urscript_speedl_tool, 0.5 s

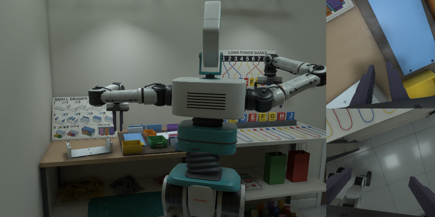R 605 278 1599, 0 100 0, 96 0 -26, 128. L -273 454 1684, 0 100 -1, 100 0 -9, 26. Base. Camera 1416, 0 19 98, 100 -1 0

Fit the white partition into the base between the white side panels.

speedl(in_tool([0.000, 0.000, 0.000, 0.00, 0.00, 0.00]), a=5) # right
rq_move(0) # right
speedl(in_tool([0.222, 0.056, 0.003, 0.01, 0.01, 1.12]), a=5) # left
rq_move(204) # left
set_base([0.000, 0.000, 0.000])
